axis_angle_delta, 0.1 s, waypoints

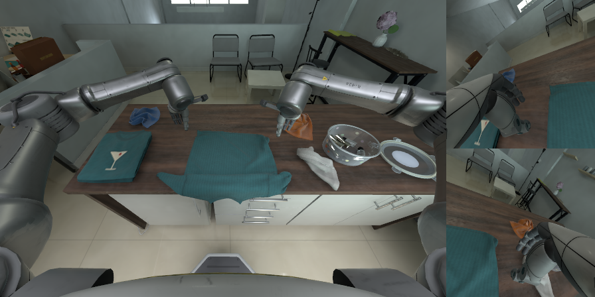R 626 -252 1073, 0 0 -100, 83 -56 0, 40, tips 14 23 134, 25 78 135, 6 79 135, -11 80 132. L 666 179 1074, 0 0 -100, -85 -52 0, 40, tips 14 -23 134, 25 -79 135, 7 -79 135, -11 -79 131. Base. Head 0 49. Camera 135 0 1512, 66 0 -75, 0 -100 0

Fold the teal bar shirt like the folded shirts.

right position: -0.1 0.0 0.1; rotation: 0.21 -0.03 -0.98 0.5; gripper: 4.0; thumb: 0.0 0.0 -0.1; index: 0.0 0.0 0.0; middle: 0.0 0.0 0.0; ring: 0.0 0.0 0.0
left position: -0.1 0.0 0.1; rotation: -0.34 -0.15 0.93 0.6; gripper: 3.9; thumb: 0.0 0.0 0.0; index: 0.0 0.0 0.0; middle: 0.0 0.0 0.0; ring: 0.0 0.0 0.0
base: 0.9 -0.1 0.0
head: 0.7 -0.5
